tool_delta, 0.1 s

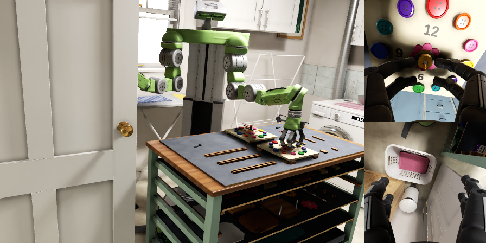R -296 442 1591, 0 100 0, 72 0 -69, 126, tips 18 -74 147, 18 74 147, -18 74 147, -18 -74 147. L 539 477 1344, 4 100 -5, 75 0 66, 28, tips 19 22 131, 18 -22 130, -18 -22 130, -18 22 130. Base. Camera 522, 2 27 96, 100 -6 0

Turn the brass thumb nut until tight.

R500500500500500500500t500500500i500500500m500500500r500500500 L504509500496500438499t500500500i500500500m500500500r500500500 B500500500
